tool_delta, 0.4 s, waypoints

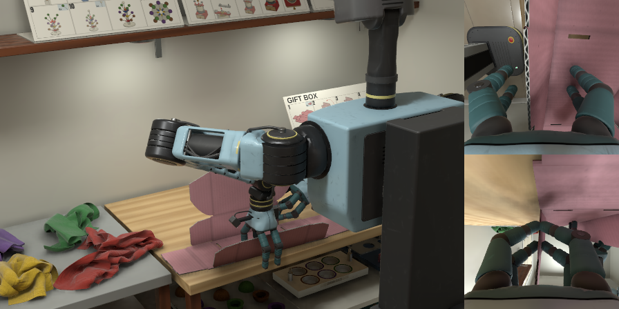R 100 784 1774, -78 50 -37, 43 1 -90, 0, tips 19 -9 126, 19 4 125, -19 5 126, -19 -10 127. L 48 813 1580, -3 100 3, -49 -4 87, 84, tips 19 50 131, 19 -50 131, -19 -50 131, -19 52 131. Base. Camera 827, -1 32 95, 100 3 0

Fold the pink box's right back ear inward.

R505501503499500500500t500514492i500479485m500475482r500529482 L502507492504500503471t500486500i500522500m500521500r500478500 B500500500
